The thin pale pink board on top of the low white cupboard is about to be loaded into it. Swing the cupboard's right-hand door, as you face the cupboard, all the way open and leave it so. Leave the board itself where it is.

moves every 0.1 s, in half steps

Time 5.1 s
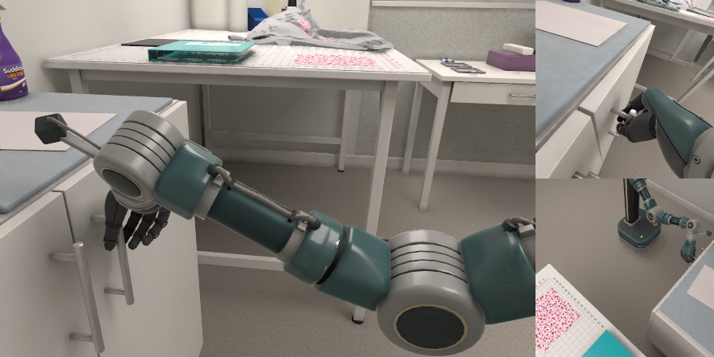C524 R445573373456590503506500600002t515538625i521552626m504558625r488552622l472554609e542562332

R528498497500498500500m500499500r500498500l500498500
R544498500500496500500t501514494i499491496m500496497r500497500l500497500
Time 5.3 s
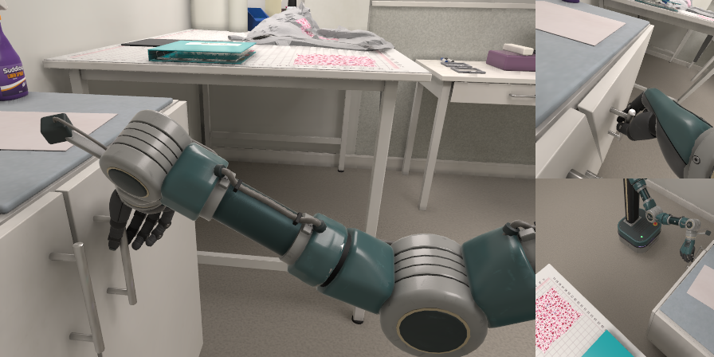C524 R448573373456590502505500600001t516539625i521551626m504558626r488551622l472553609e544564333

R556498499500494500500t503529485i498483492m500491495
R572498503500494500500t505541474i498477487m501486493
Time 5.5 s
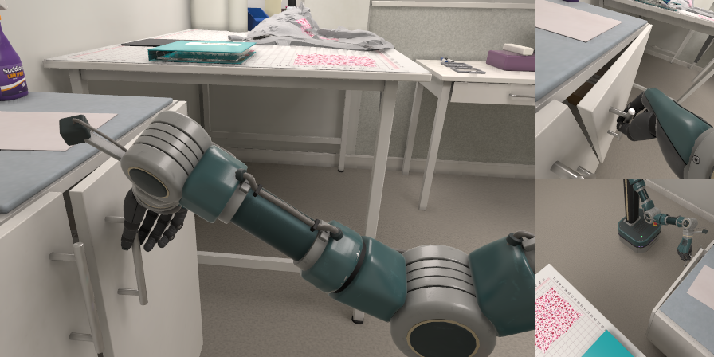C524 R453573373456590501503500600000t516541624i522549625m504558625r488549622l472551609e548568334

R585496507500492500500t505540474i497477487
R594496512500492500500
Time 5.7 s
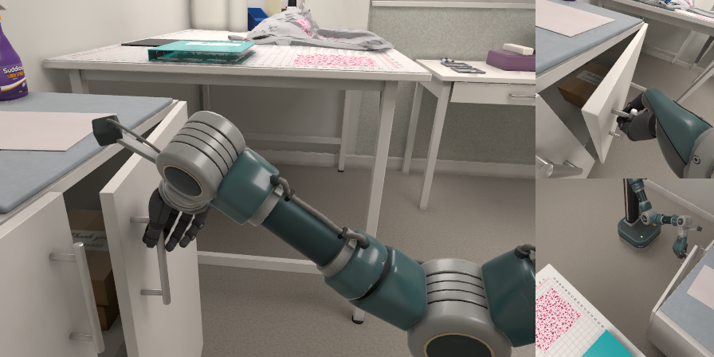C524 R462573373456590500500500600000t514545622i521550625m505557625r487549622l472551609e554574335

R597496517500492500500t507536477r500499499e572542531
R597496523500490500500
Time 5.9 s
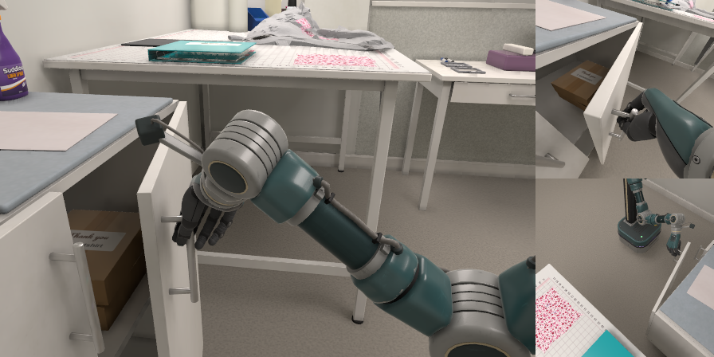C524 R472573375456590499497499600000t514545622i521550625m505557625r487550622l472551609e562579338

R598496527498490501500r501498499
R597496533498490501500r501497499
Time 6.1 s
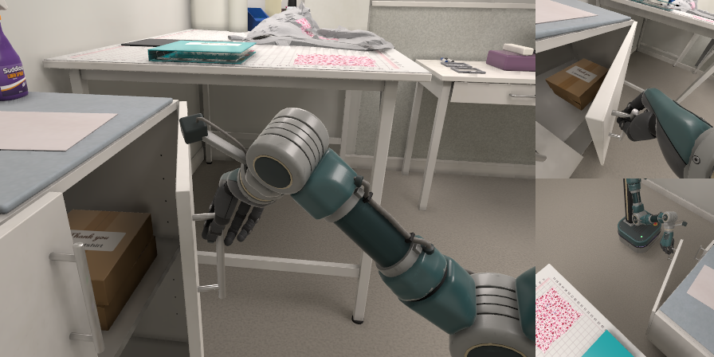C524 R483573377456590497493500600000t514545622i521550625m505557625r487550622l472551609e570582341

R594496536500490500500
R589496537500492500500t509535477
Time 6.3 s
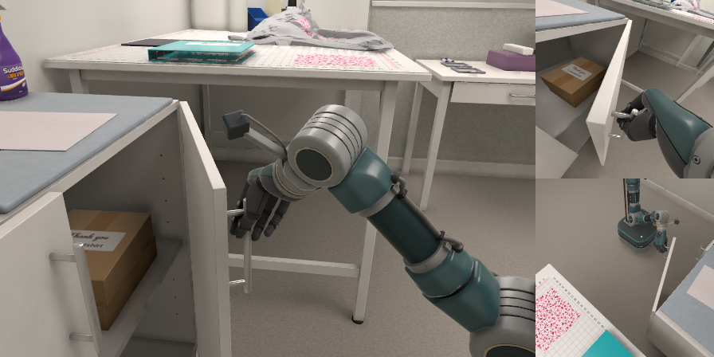C524 R493574381457590496489499599000t514545622i521549625m505557625r487550622l472551609e579585343

R581496539498492501500
R567496535498494501500e558504524
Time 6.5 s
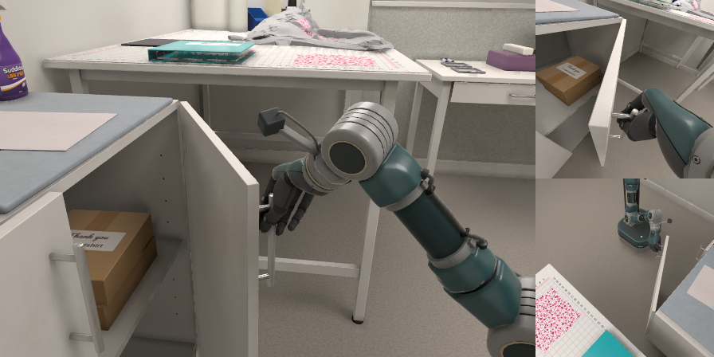C524 R501574385457590495486499599000t514545622i521550625m505557625r487550622l472551609e586586345

R554496530500494500500r501496498e555496532
R540496521t509535478e543496524
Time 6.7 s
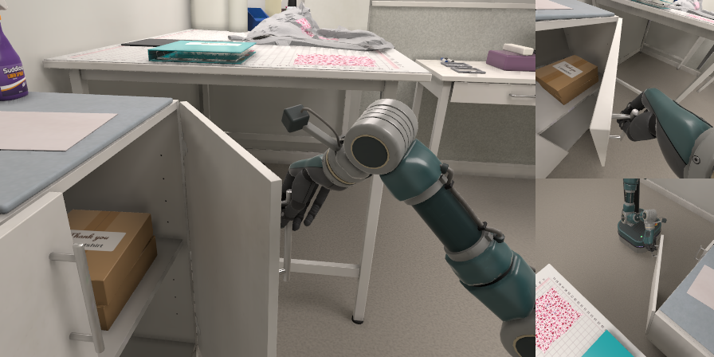C524 R507574388457590494484499599000t514546622i521550625m505557625r487551622l472551609e592586348

R529496516498498501500r501495498l500499500e527498514
R517496507498498501500e511500505
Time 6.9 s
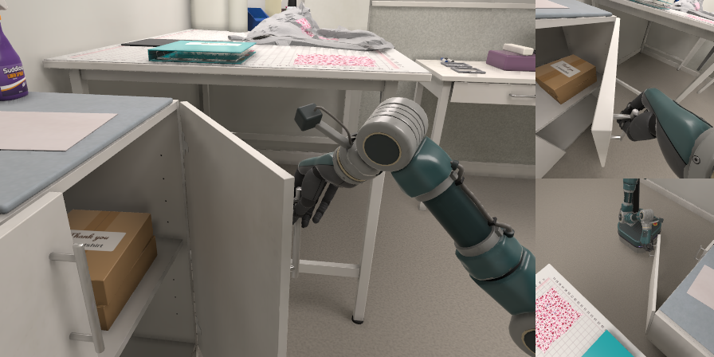C524 R510574390457590493483499599000t514546622i521550625m505557625r486551622l472550609e595586349

Rr503490495e504500501
R501496498r503489495
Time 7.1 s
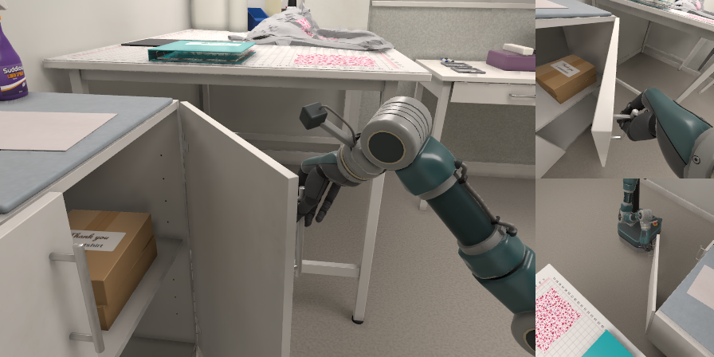C524 R511574391457590493483499598000t514546622i521550625m505557625r487551622l472550609e596586350

hold
Rt507527485i498482491m500491495r502492496
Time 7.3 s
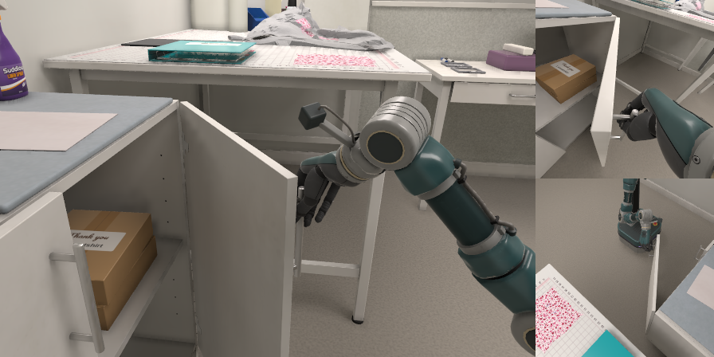C524 R511574391457590493483499598000t514545622i521550625m505556625r487550622l472550609e596586350

Rt502510496i499494498m500497499r501498499
Rt500499500i500501500m500501500r500501500l500501500
Rm500501500r500502500l500502500
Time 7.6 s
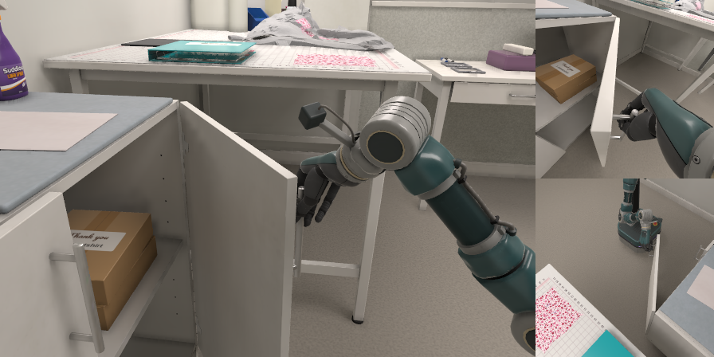C524 R511573391457590493483499599000t514544622i521552626m505557626r487551623l472550609e596586350

Rt500499499i500501499m500502499r500503500l500503500
Rt500499499i500501499m500502499r500503500l500503500
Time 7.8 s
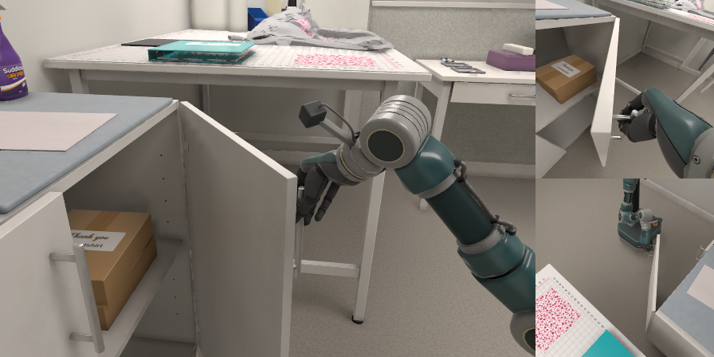C524 R511573391457590493483500599000t514543622i521552625m505559626r487552623l472552609e595586350

Rt501495500i500506500m500506500r500507500l500506500
Rt501487502i500514501m500510501r501510499l500513500
